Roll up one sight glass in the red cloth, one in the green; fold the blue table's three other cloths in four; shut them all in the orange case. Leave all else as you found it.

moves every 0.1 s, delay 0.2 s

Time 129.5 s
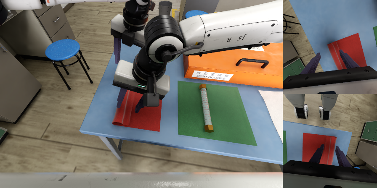C555 R489595307472596504405472514050e581520302 L484591350486599505589515458083e430513303 E500555

R498499510500500494505 L471495503497512488507
R498499510500500494500 L471495503498513488500
R498499510499500493500 L471495503498513488507e464506486
R498499509499500493500 L471495503498513488500
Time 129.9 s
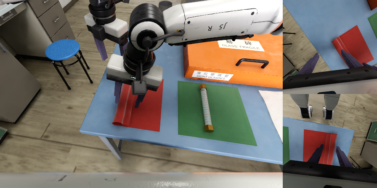C555 R488595310479598503403479514055e576519303 L473589351503600503582500443097e415515300 E500555

R498499510499500494500 L473495502499513489506
R499500511499500493500 L476497500500513489500
R499501511499500493500 L479498498502513489506
R497502511500500492500 L483500497503513490500
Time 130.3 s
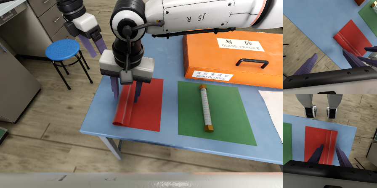C555 R487595315489599501402489514055e568518304 L461587352521598499568485428110e401519294 E500555

R497503512500500492500 L486501496504513490506
R497503513499501492500 L487502495504513490500
R497502512499500492500 L486502494505514490506
R497502512499500492500 L487501494505514489500
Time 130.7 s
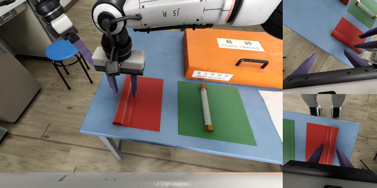C555 R486595320501600500401501514055e558518304 L453586351536593497549478416122e391524288 E500555

R498503512499500492500 L487501494504513489500
R498503511499500493500 L489501495504512491500
R498501509500500494500 L490501496504510493500
R499500506500500495500 L493501496502507495500
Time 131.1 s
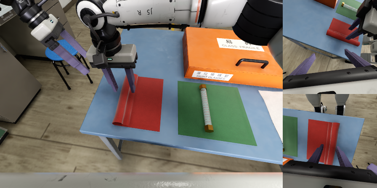C555 R485597325513599498402514514055e547519303 L447587349550586495528478406128e385529283 E500555

R499501504 L496500498501504497500
L498500499501502499500
R500500501
L500500500
